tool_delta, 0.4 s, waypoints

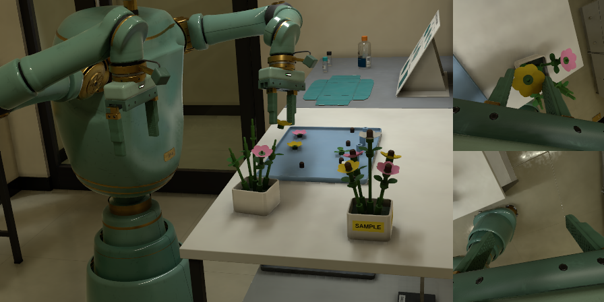R -203 374 1184, 0 100 0, -42 0 -91, 110. L 99 447 1486, -8 92 -37, -80 -28 -53, 44. Base. Camera 1457, -3 33 94, 100 8 0

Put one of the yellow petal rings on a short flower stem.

R500499500 L499509513499500498490 B500500500
